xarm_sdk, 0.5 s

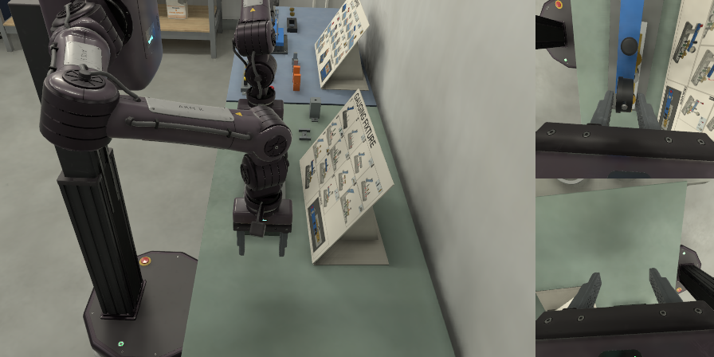R 412 -416 1043, 0 0 -100, -100 0 0, 70. L 397 -74 1060, 1 0 -100, 100 0 1, 32. Base. Camera 421 -1049 1754, 0 77 -64, 100 2 3
right.set_servo_cartesian([412.5, -416.5, 1042.7, 179.9, -0.2, -89.7])
right.set_gripper_position(543)
left.set_servo_cartesian([396.7, -73.9, 1060.5, 179.7, 0.0, 90.3])
left.set_gripper_position(249)
base.move(0.0, 0.0, 0.0)

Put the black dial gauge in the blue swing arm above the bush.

right.set_servo_cartesian([412.2, -416.7, 1042.8, 180.0, -0.2, -89.8])
left.set_servo_cartesian([398.2, -22.2, 1107.0, 179.7, 0.0, 90.3])
left.set_gripper_position(543)
base.move(-0.2, 0.0, 0.0)
